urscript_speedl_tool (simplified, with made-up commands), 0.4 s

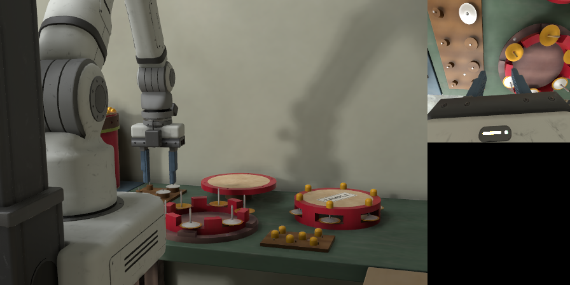R -127 296 1338, 0 100 1, 98 0 -21, 50. Base. Camera 397, 0 16 99, 100 2 0

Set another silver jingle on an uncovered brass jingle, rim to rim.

speedl(in_tool([0.199, -0.096, 0.029, 0.00, 0.00, 0.00]), a=5)
rq_move(139)
set_base([0.000, 0.000, 0.000])
